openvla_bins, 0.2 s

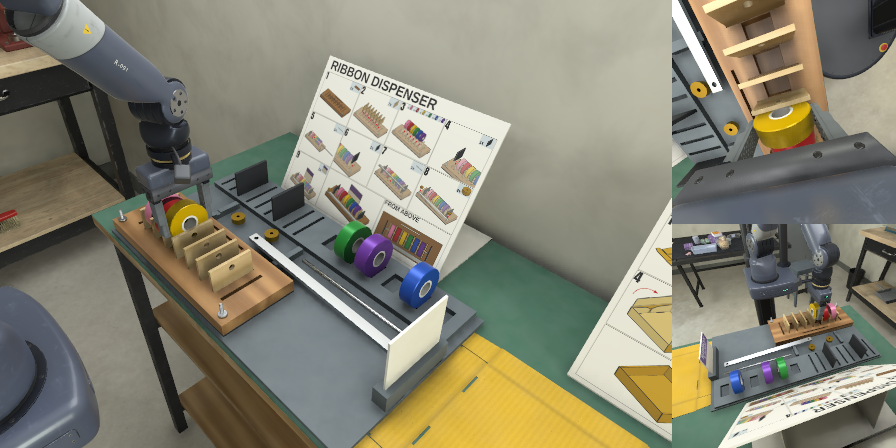R -265 -7 898, 1 81 59, -72 42 -56, 73. Base. Camera 637, 1 -79 -61

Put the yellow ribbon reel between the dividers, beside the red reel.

128 130 130 133 125 132 148 128 128 128
